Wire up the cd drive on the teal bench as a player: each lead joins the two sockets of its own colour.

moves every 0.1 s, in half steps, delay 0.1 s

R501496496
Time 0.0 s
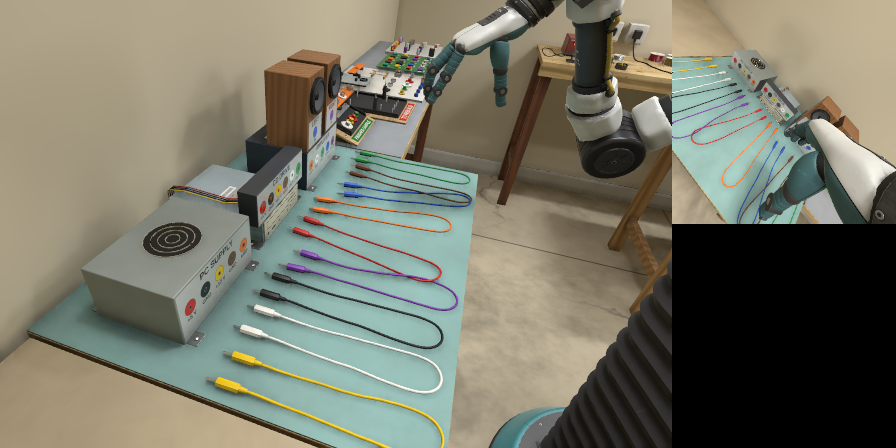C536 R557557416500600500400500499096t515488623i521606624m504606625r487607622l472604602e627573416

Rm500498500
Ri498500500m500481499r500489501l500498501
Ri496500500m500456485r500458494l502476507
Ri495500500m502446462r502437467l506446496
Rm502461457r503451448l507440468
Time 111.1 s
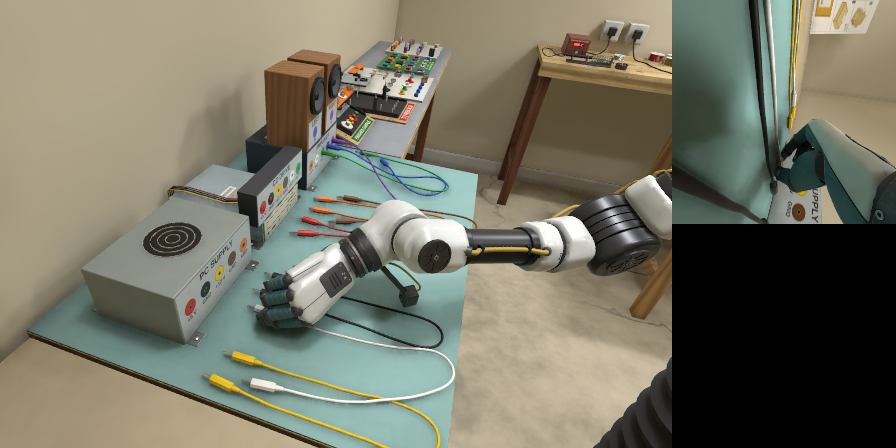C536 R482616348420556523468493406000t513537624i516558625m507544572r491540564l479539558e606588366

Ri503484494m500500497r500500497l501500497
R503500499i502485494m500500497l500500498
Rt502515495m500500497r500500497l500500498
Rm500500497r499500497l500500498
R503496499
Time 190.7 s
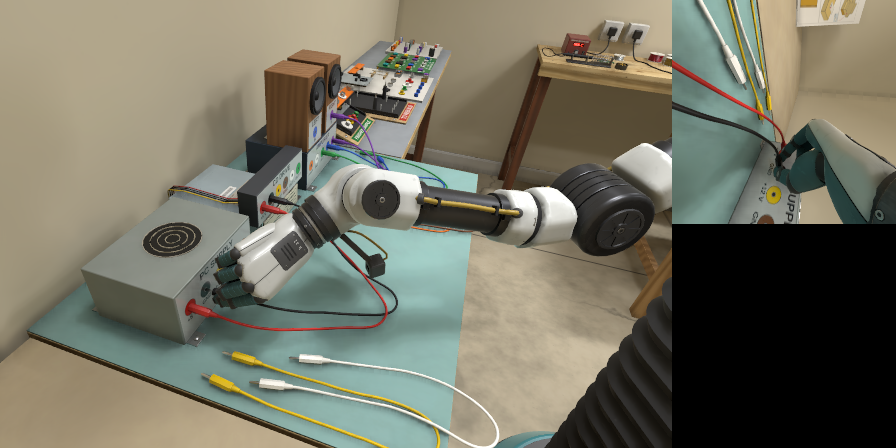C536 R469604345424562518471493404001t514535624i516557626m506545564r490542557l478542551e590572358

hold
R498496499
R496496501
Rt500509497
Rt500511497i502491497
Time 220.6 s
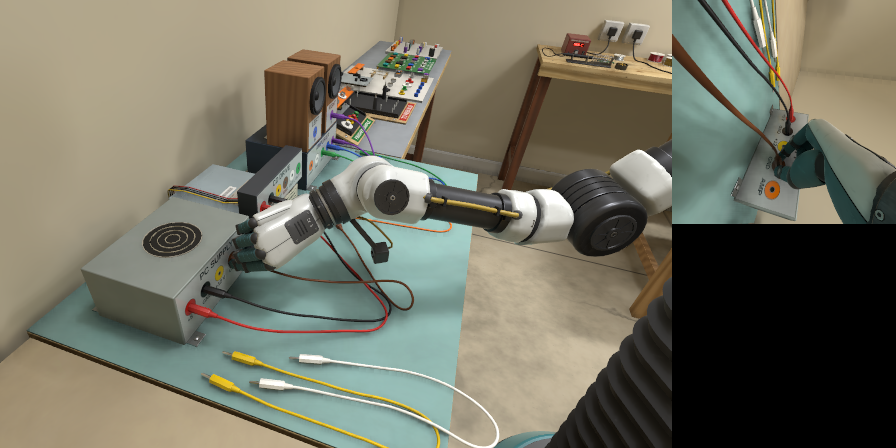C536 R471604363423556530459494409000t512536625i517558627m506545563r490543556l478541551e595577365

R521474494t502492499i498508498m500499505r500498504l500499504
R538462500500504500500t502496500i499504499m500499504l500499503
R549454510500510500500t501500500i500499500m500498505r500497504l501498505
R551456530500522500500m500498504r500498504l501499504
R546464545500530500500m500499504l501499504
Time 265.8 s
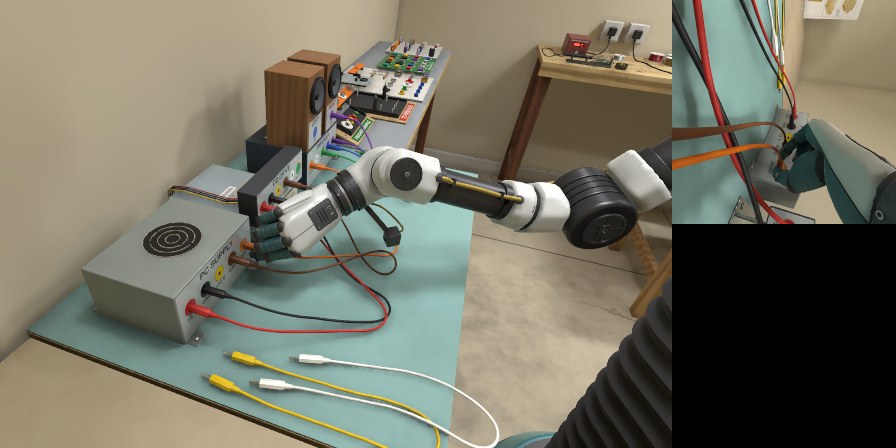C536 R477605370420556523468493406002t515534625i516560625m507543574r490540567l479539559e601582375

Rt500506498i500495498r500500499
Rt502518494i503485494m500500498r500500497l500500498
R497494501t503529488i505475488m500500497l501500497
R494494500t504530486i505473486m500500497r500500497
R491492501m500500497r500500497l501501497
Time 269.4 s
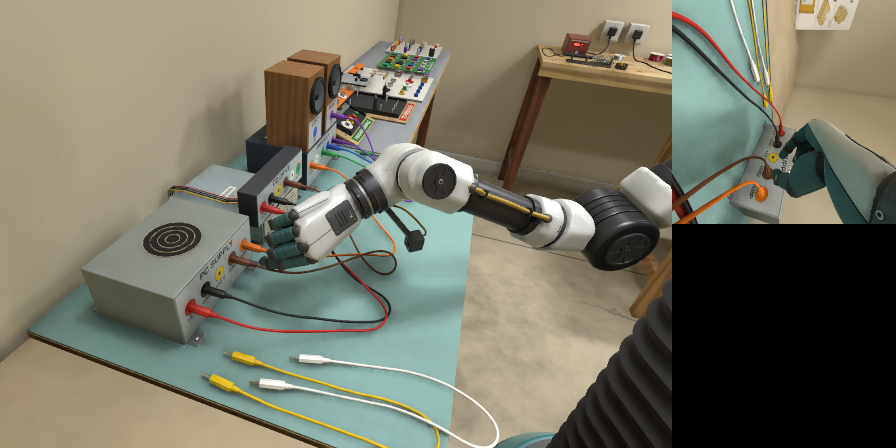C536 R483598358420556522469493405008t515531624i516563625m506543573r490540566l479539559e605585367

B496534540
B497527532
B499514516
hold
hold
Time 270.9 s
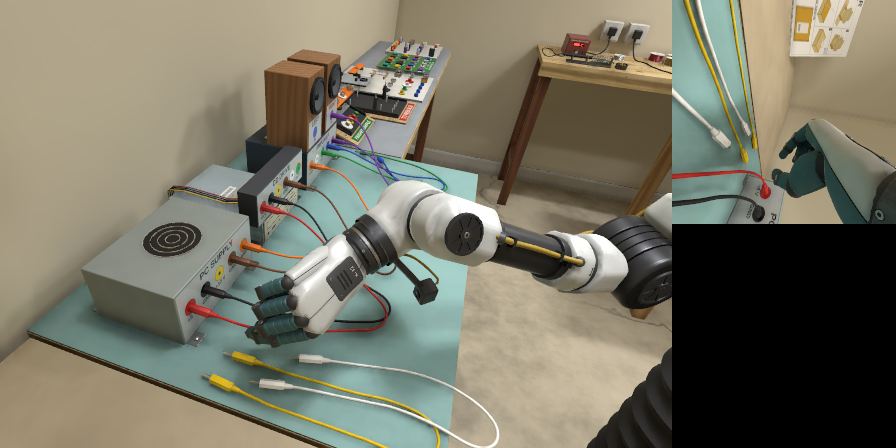C536 R484598328418556514479493403007t515531624i516563625m506543574r490540566l479540559e604585349

R515496469500484500500
R516496465500482500500
R516494465500486500500
R515494469
R511496480500498500500
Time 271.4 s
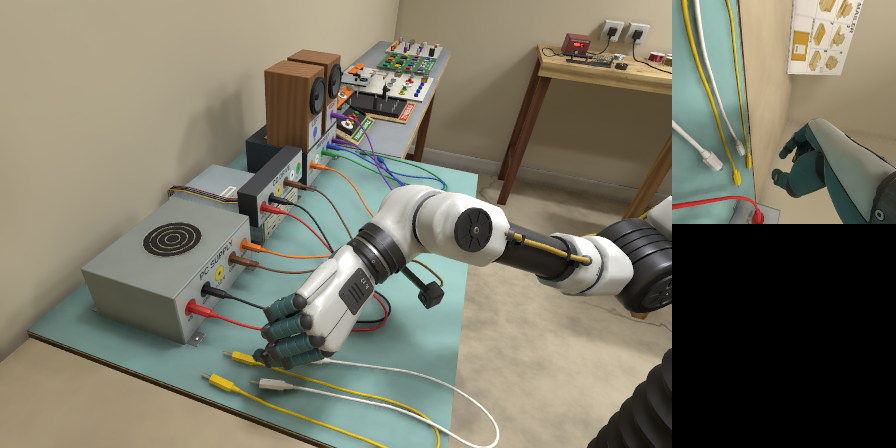C536 R487598320417556504490493401007t515531624i516563625m506543574r490540566l479540559e605586347

R505498491
hold
hold
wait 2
R506506502
R507520504
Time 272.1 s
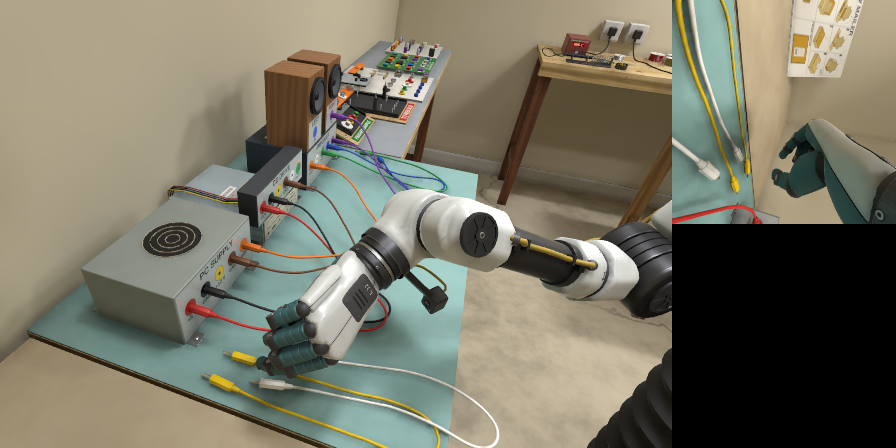C536 R488598318417556504491493401007t515531624i516563625m506543574r490540566l479540559e605586346

R506540506
R505552504
R506558502
R504552499
R503540499
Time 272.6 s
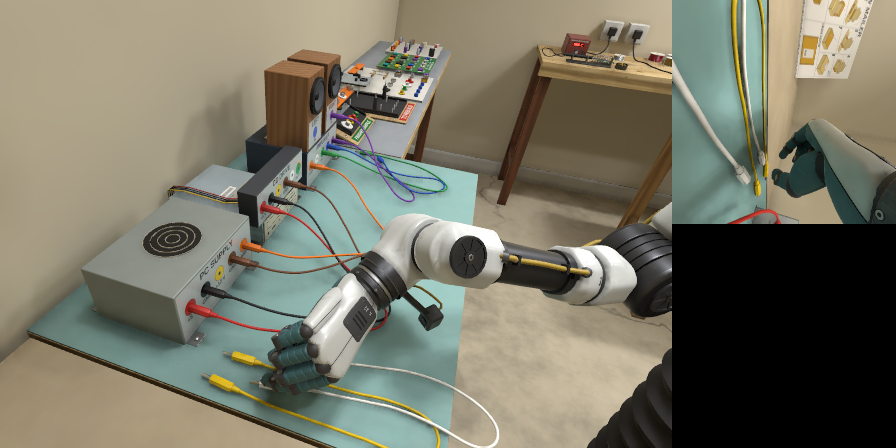C536 R489609319417556504491493401007t515531624i516563625m506543574r490540566l479540559e608588347

R503524499
R503510499
hold
Rt502499501
hold
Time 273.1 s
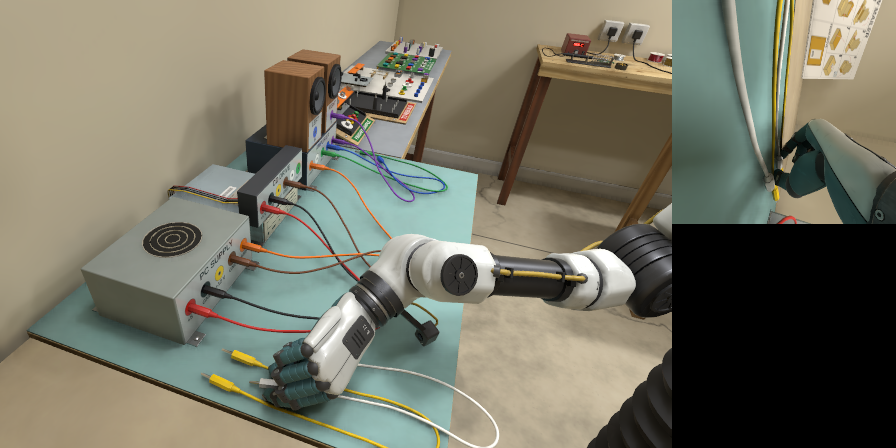C536 R489615319417555504491493401007t513531624i516563625m506543574r490540566l479540559e608588348

hold
Rt504498501
Rt504502500i500498500
Rt502505500i500496500
Ri500495500
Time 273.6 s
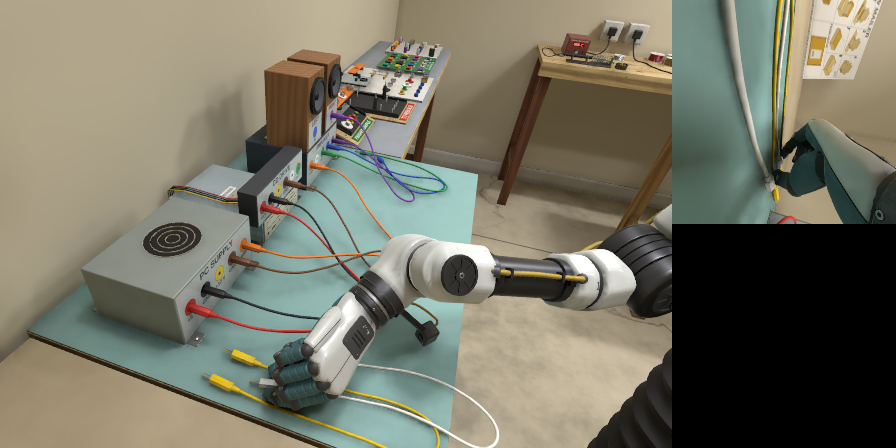C536 R489615319417555504491493401007t513531624i516563625m506543574r490540566l479540559e608588348

Rt502506500i500495500
Rt502506500i500495500
Rt502503499i500497499
Rt503510497i502490497m500500499r500500498l500500499
Rt504517494i503484494m500500497r500500497l500500497
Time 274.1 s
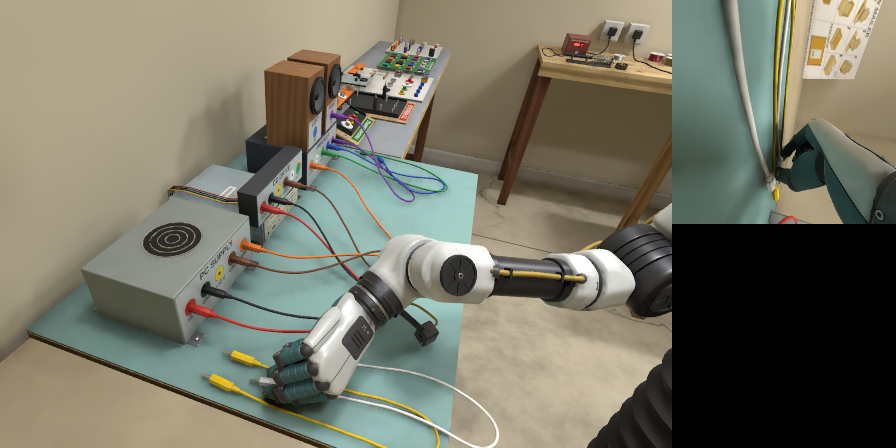C536 R489616319417556504491493401001t513535625i516558626m506543574r490540566l479540559e608588348

Rt503519494i503482494r500500497
Rt503518494m500500497r500500497l501500498
Rm500500497r500500497l501501498
Rm500500497r500500497l501501498
hold
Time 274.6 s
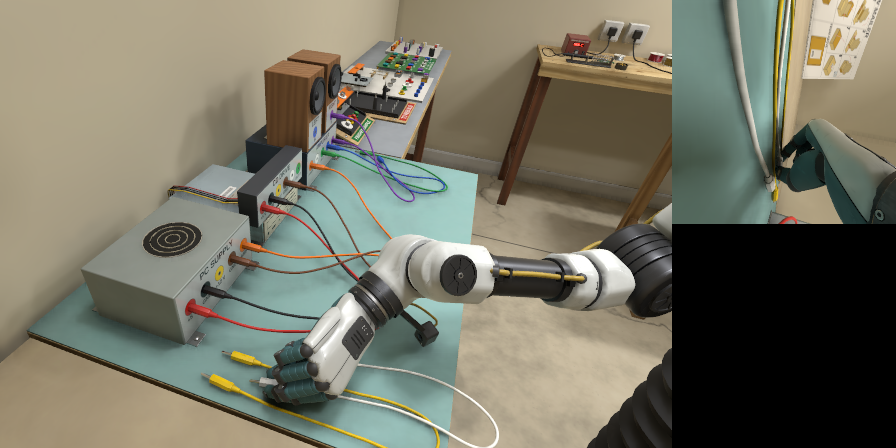C536 R489616319417556504491493401000t513537624i516557626m506543570r490540562l479540556e608588348

Ri503483493m500500497r500501497l500500498
hold
R503488499m500500497r500501497l500500498
R503472499501500496500
R503446503499498496500t503514495i502486495m500500497r500501498l500501498
R507426511500498494500t502510497i501491497m500501498
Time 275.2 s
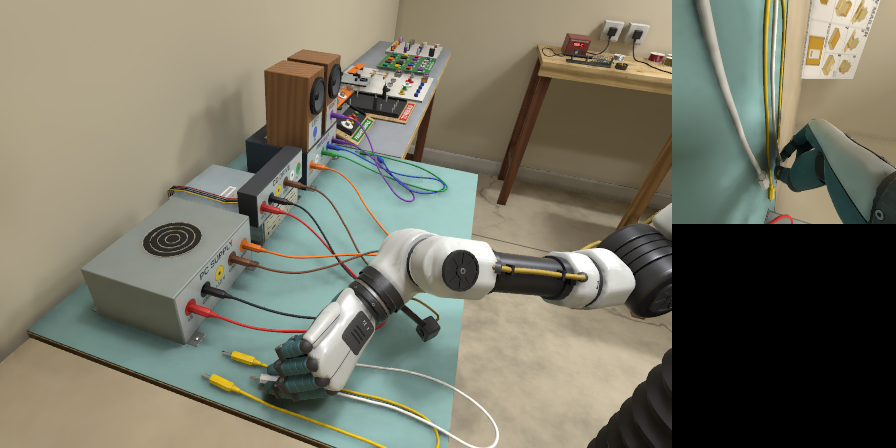C536 R489613319418557504491493401000t513536625i516557626m506544565r490541557l479541552e608588347

R517424531499500489500t502509497i501492497r500502499
R527436553500500487500
R534458570499498485500t502511497i502490497r499501500l500500501
R537476578497498484500t502512496i502488496
R538486582497500482500t502514496i502487496
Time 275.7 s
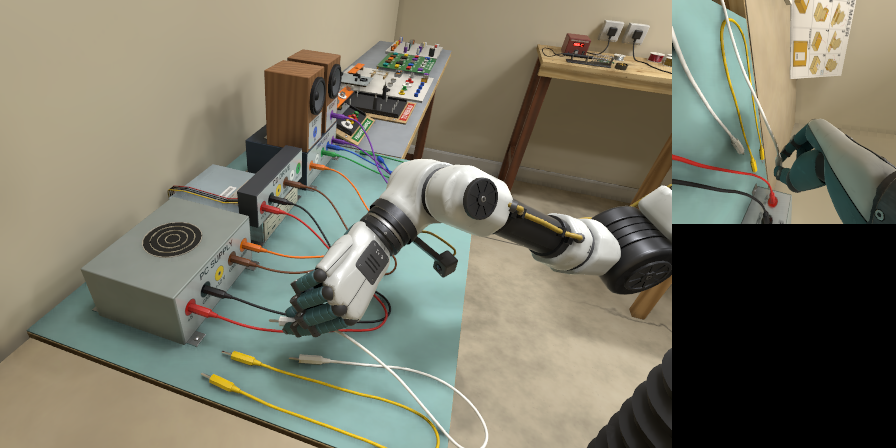C536 R495598332424565502491493401000t514536624i516557626m506545563r490543556l478542551e607587357

R538488582499500483500i502486495l500500499
R540488583499498483500t502512496i502488496m500501499
R539488585499498485500t502509497i502491497l501500500
R540490583499498485500m500500501
R538492582498498487500i501491497
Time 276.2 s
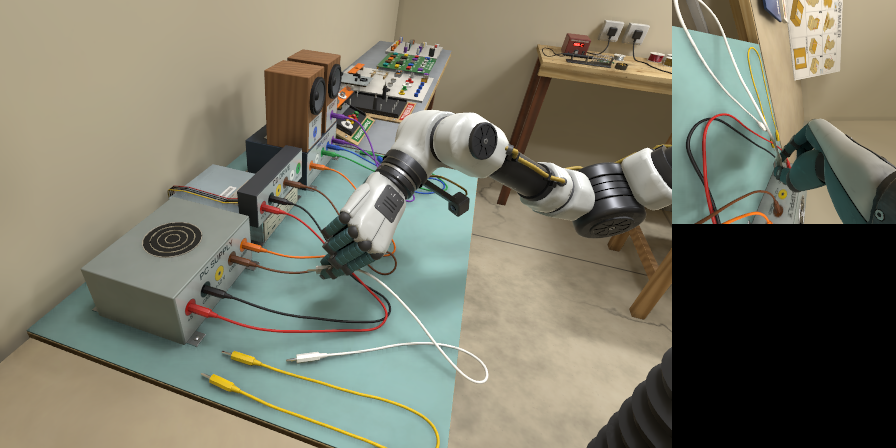C536 R504596354435576501491493401000t514536625i516557626m506545563r489543556l478542551e611583383

R540494583497500489500r500500501
R540494583499500491500
R540496583
R540498583
R542500583499500502500
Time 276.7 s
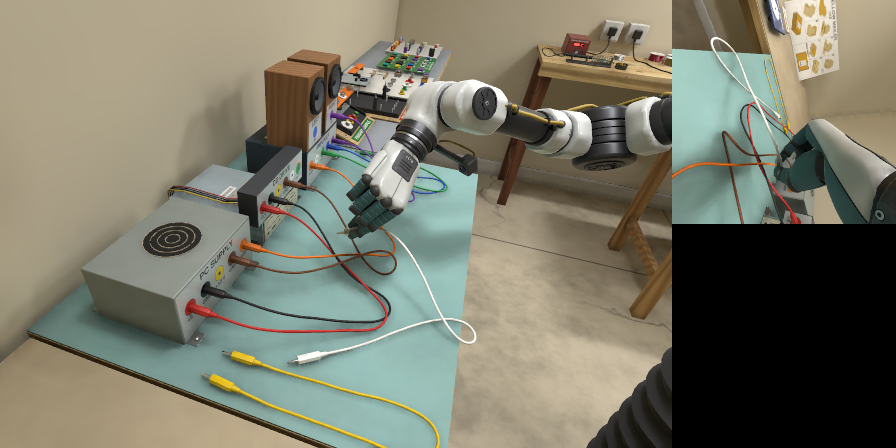C536 R514596376441581500491493401000t514536625i516557626m506545564r490543557l478542551e619569410

R542500582501500504500
R535502571502500507500
R530502556502500507500t501510497l500500501
R525504546499500508500
R518508533501502511500t501511497i502490497
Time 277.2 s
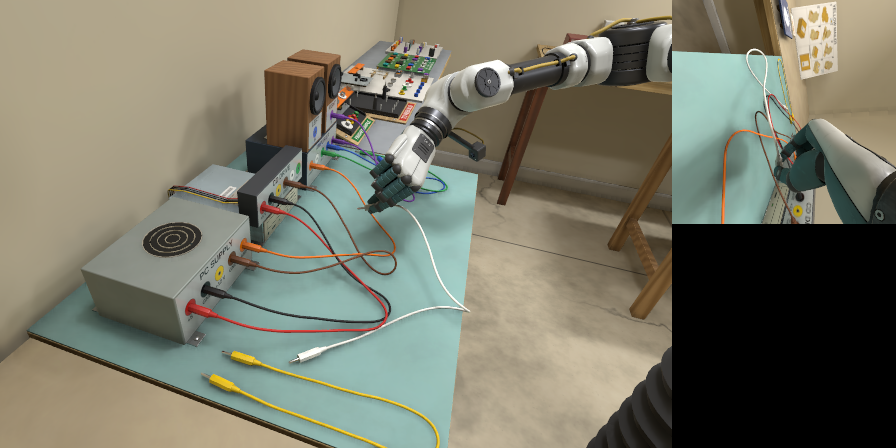C536 R523597395437578500491493401000t513536624i516557626m506545564r490543557l478542552e628538431

R511512523502504513500t501513496i502488496m500500499r500500499l501500499
R502502513502506513500t501514495i502486495
R491486509503506516500t501510498i501490497l500500499
R475478513503508516500t502509498i502491497
R460478518501510515500m500500501
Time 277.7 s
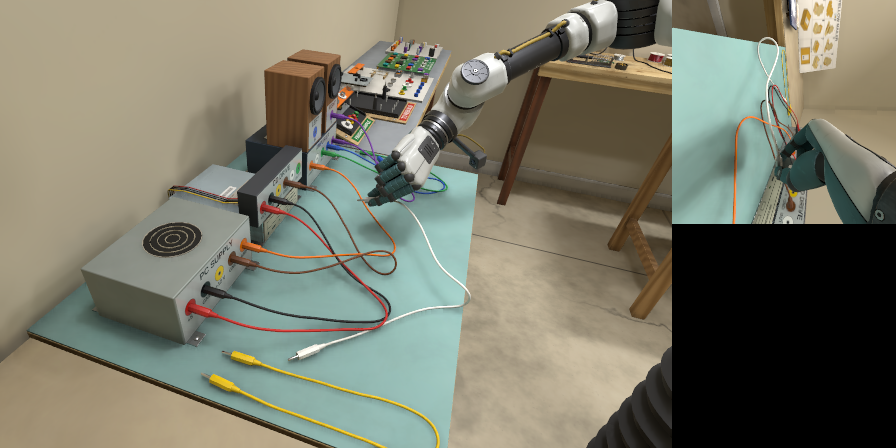C536 R523598401428569505488494401000t513536625i516557626m506545563r490543557l478542551e626522433

R451482520500512513500t502510497l501500501
R446484522503514511500
R446486522503514509500t502511496i501489496l501500500
R444486523503514509500t502513496i501487496m500500499
R437486525503516511500t502514495i502486495
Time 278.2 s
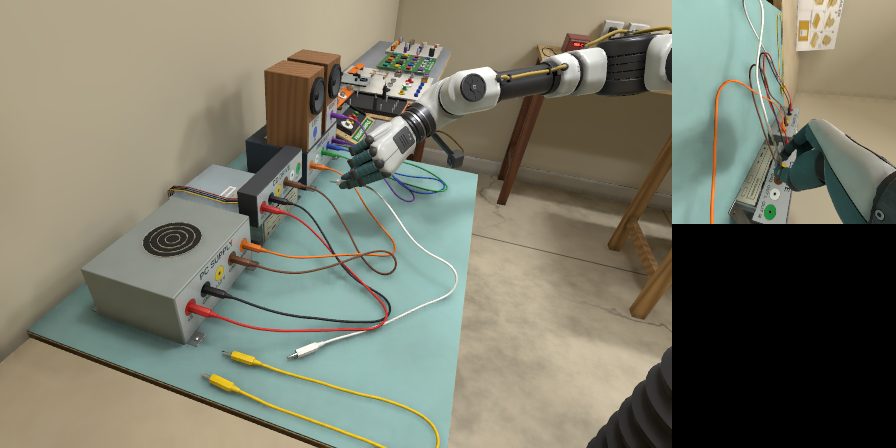C536 R509594408422561514478493403000t513536625i516557626m506545564r490543557l478541552e629542430

R439492526503514509500t502516494i503484494r500500499
R453506520504512508500t503518494i503483493
R468516513t503514495i502486495
R479520508501504503500
R484514505t502511497i501490497m500500499
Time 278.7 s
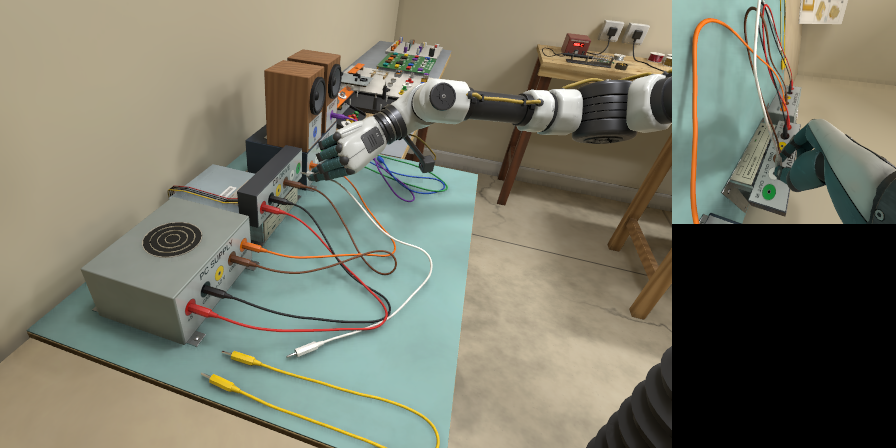C536 R496596413420556522469493405000t513537624i516557626m507545563r490543556l478541551e621560418

R491506501t502509497i501492497
R498498499m500500501
Rr500500501
Rl500500501
hold
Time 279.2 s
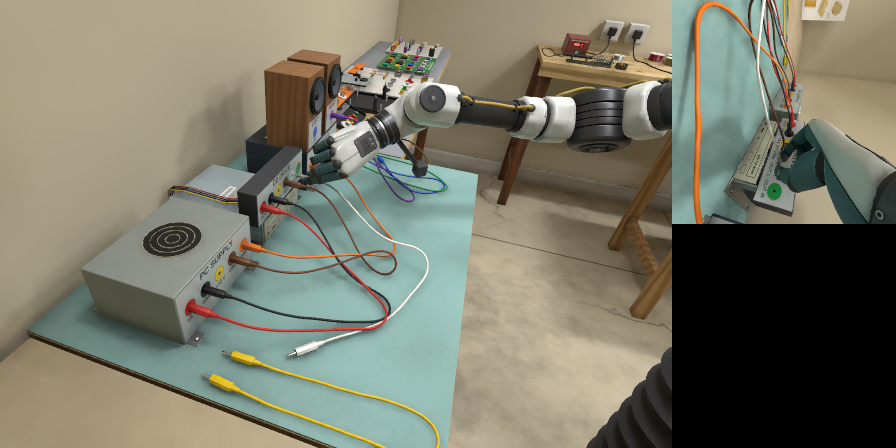C536 R494597414420556523468493405000t513537624i516558626m507545564r490543557l478541551e617563415

hold
R498494499501504498500t502511497i502489497
R494494498499506497500t502512496i502487496r500500499
R492494497t502513496m500500499l500500499
R494496500
R493496502
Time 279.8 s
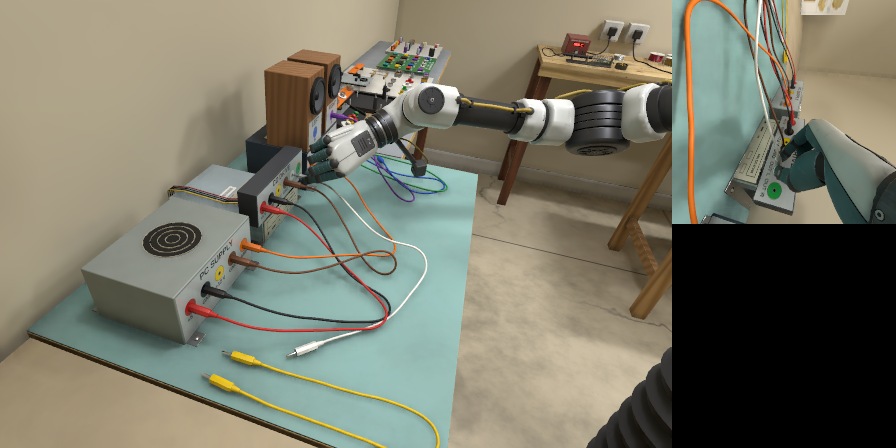C536 R493597414422557524466493406000t513537624i516557626m507545564r490543557l478541552e616564413

R493496502
hold
Rt503515495i503485494
Rt502518494i503483493
Rt503520493i503481492
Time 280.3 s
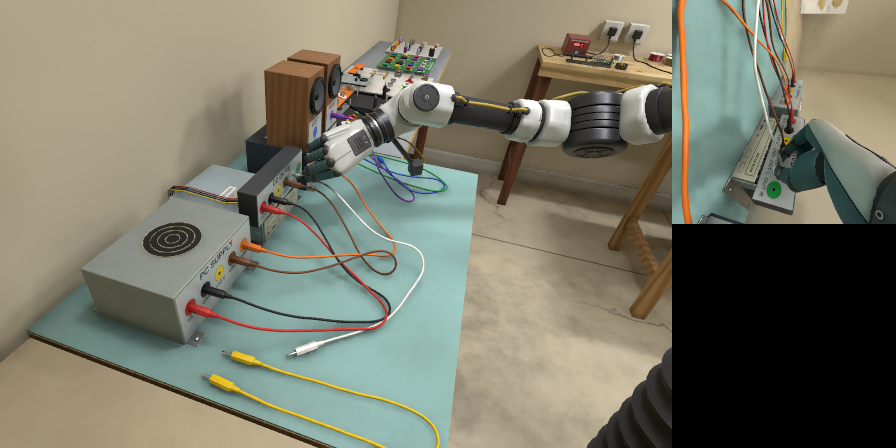C536 R492597415422557524466493406000t513537624i516557626m507545563r490543556l478541551e614564412

Rt503523491i503479491
Rt504526489i505476489
R498496499
R496496501
R494496500t506525490
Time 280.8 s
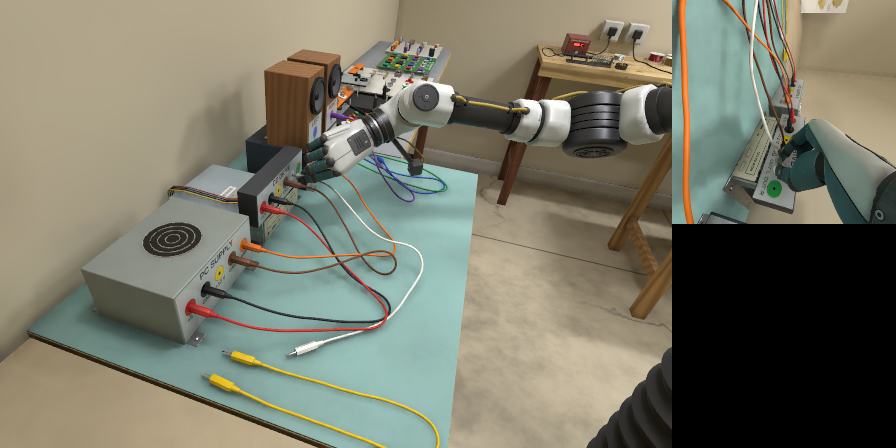C536 R492597415422557524466493406000t512538624i516556626m507545563r490543556l478541551e614564412

hold
hold
hold
R500494500
R498492499t506526489i505475488
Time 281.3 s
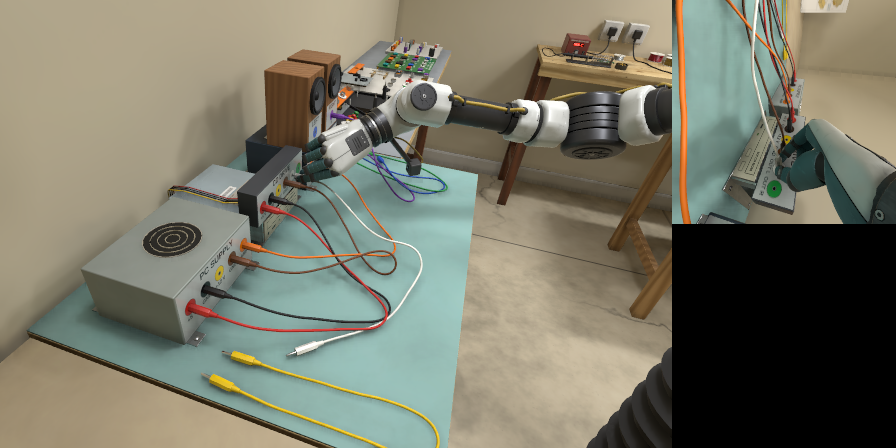C536 R491597415422557524466493406000t512538624i516556626m507545563r490543556l478541551e614564411

R496494501
R494494500
R494496500
R494496500
R494494500
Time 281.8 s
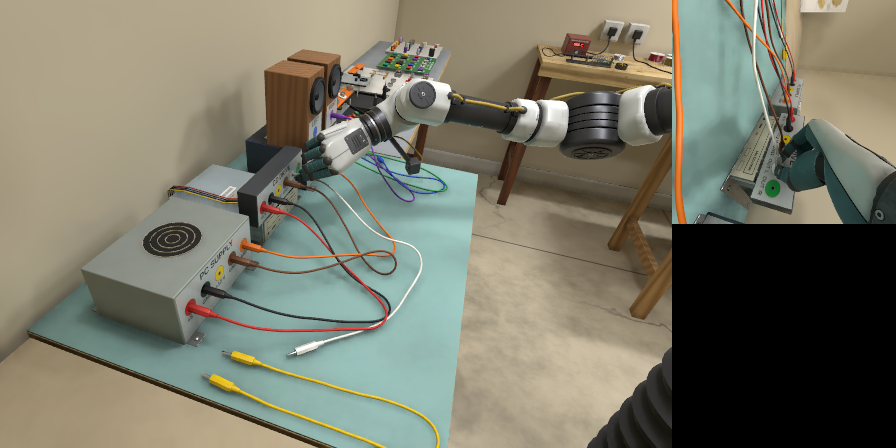C536 R490597415422557524466493406000t513537624i516556625m507545563r490543556l478541551e613564411

R495492503
R494496504
R496498505
R495500503
R493500502
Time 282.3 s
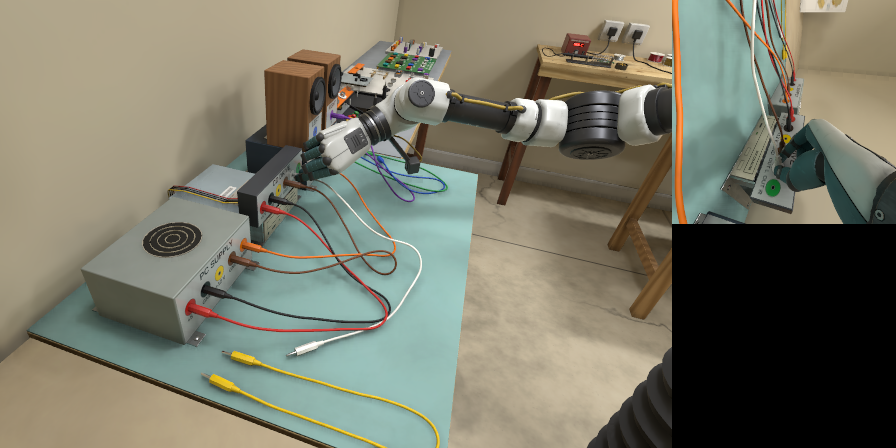C536 R490597415422557524466493406000t514537624i516556625m507545563r490543556l478541551e612564411

R491498501
R491494501
hold
R493496502
Rt503527488
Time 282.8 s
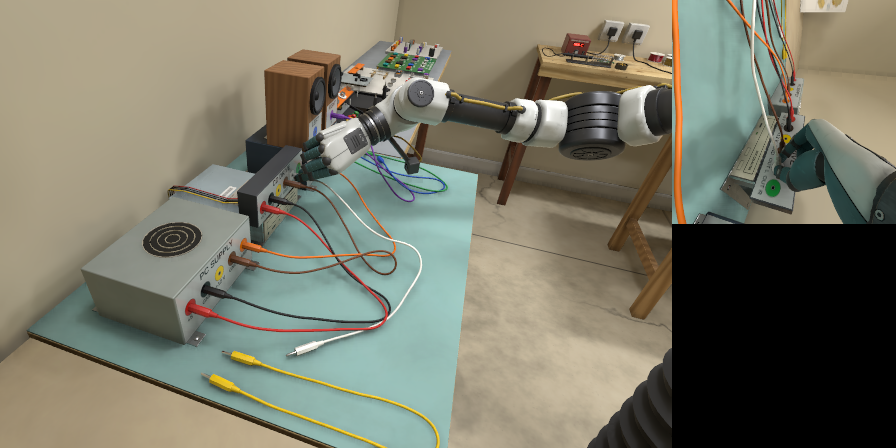C536 R490597415422557524466493406000t514537624i516556625m507545563r490543556l478541551e612564410

hold
Rt502521492i503481492
R497496501t501507498i501493498
R500496500t500499500i500501500
R500496500t500497500i500503500
R501496498t500495500i500504500
R510498495501498503500t500493500i499506500m500498503r500499502l500499501
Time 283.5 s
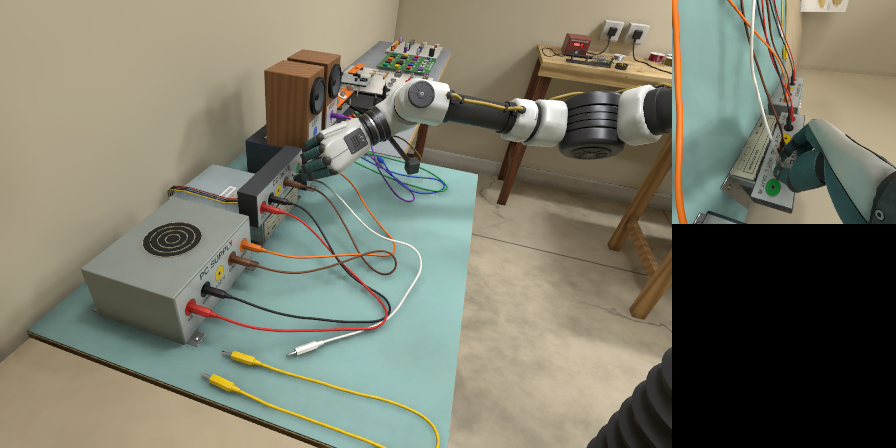C536 R490597416422557524466493406002t514535625i516559626m507545563r490543556l478541551e613564411

R520502490501496503500t501496500m500497505r500498506l501498505
R520500492501496503500i499502500m500500506r500499505l501499504
R510498495i500501500m500500504
Rr500500502l500500502
Rm500500502r500500502
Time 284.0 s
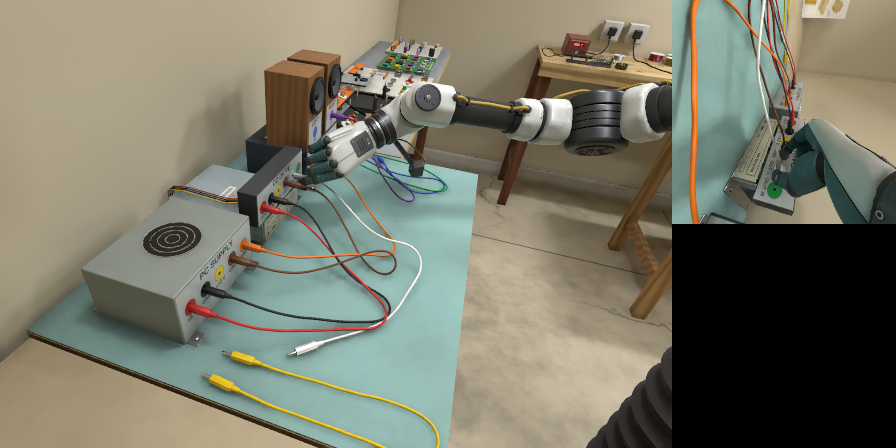C536 R492598415420556523468493406009t515530624i515564626m507543569r490541562l478540555e616563413

Rm500500502r500500502
Rm500500502r500500502l501500502
Rm499500502
Rm499500502
Rt500505500i500495500m500501503r500499501l500500501
Rm500501502r500499501
R503496497t500505500i501494500
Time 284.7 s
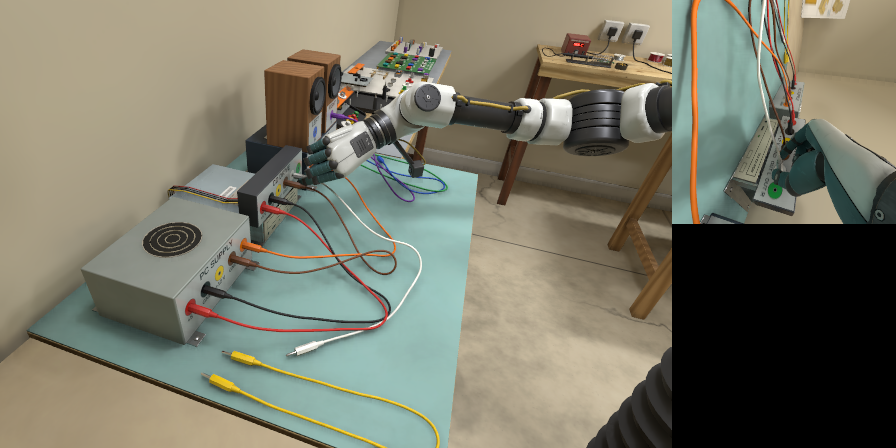C536 R492598415420556523468493406005t515532625i515561626m506543574r490541565l479539559e616563413

Rt500505500i501494500
Rt500501499i500498499
Rt501512496i502488495m500500498r500500499l501500499
Rt503523490i504477489m500500497r500500497l501500497
Rt504531486i506471485m500500497
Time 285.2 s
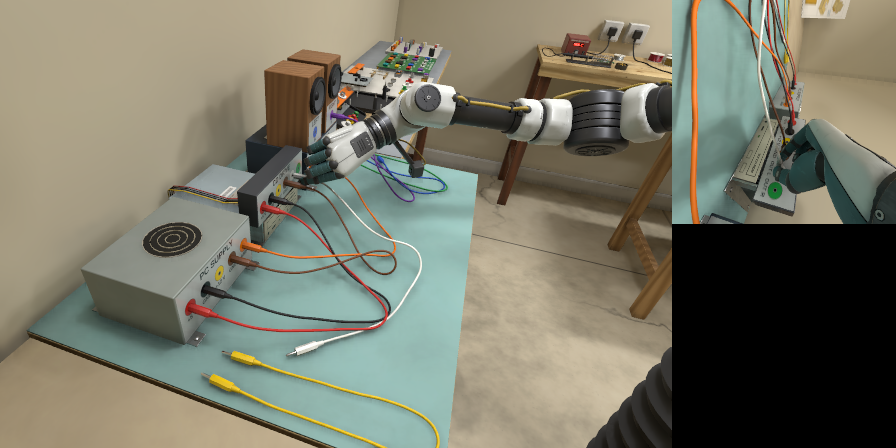C536 R492598415420556523468493406000t515535624i516557625m506544573r490540565l479539559e616563413

Rt504529486m500500497r500500497l500500497
Rt504528487m500500497r500500497
Rm500500497l500501498
Rm500500497r500500497l501501498
hold
R498494499t505528487m500500497r500501497l500501498
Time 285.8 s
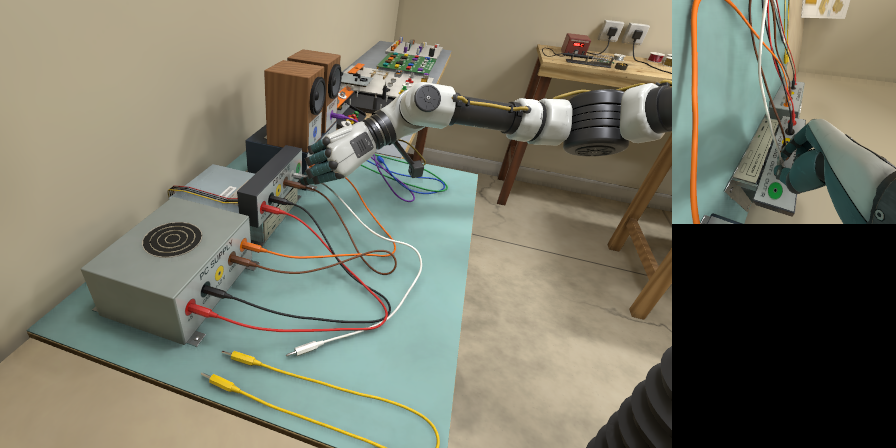C536 R492598415420556523468493406000t514537624i516557625m506544568r490540560l479540554e616563413

R491494501
R489492503m500500497l500501498
R484492503m500500497r500501499
R484494503
R487494502
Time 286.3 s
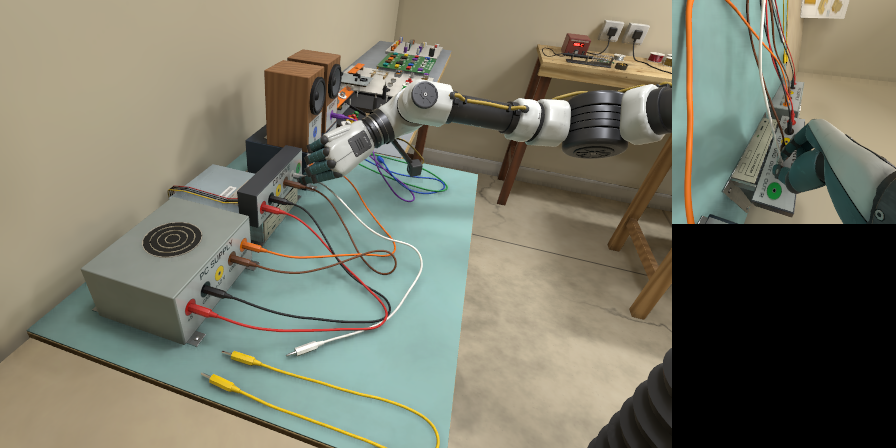C536 R491598414420556522468493405000t518537624i516556625m506544563r490541557l479542551e614564411

R488494504t501528487m500501499r499501499
R489492507
R489494507
R489498509
R489500507
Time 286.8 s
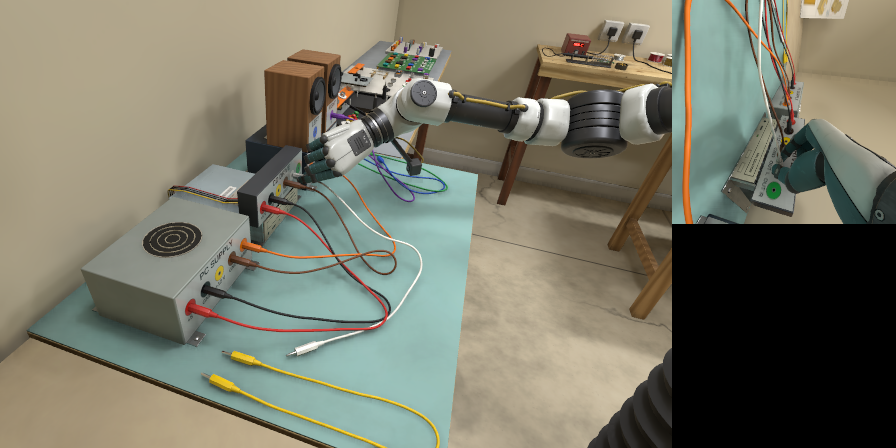C536 R491597415420556522468493405000t518537624i516556625m506545562r490542556l478542551e613563411

R489500503
hold
R493494502t500528487
hold
R493494502
